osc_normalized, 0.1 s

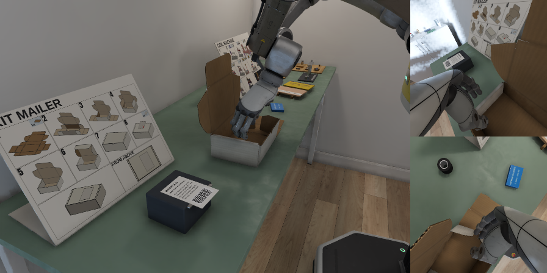R 575 -98 905, 17 81 -56, -6 -56 -83, 27, tips 15 29 134, 25 72 135, 6 72 135, -11 73 132. L 568 165 908, 15 -31 -94, -42 -88 23, 51, tips 13 -17 134, 25 -84 136, 7 -84 135, -12 -85 131. Base. Camera 405 978 1282, 30 -84 -45, -94 -33 0

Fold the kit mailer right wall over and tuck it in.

[0.000, 0.000, 0.000, 0.000, 0.000, 0.000, 0.48, 0.000, 0.000, 0.000, 0.000, 0.000, 0.000, 0.000, 0.000, 0.000, 0.000, 0.000, 0.000, 0.005, -0.034, -0.004, 0.061, -0.024, -0.258, -0.07, 0.000, 0.000, 0.000, 0.000, -0.006, 0.000, 0.000, -0.006, 0.000, 0.000, -0.006, 0.000, 0.000, 0.000, 0.000]
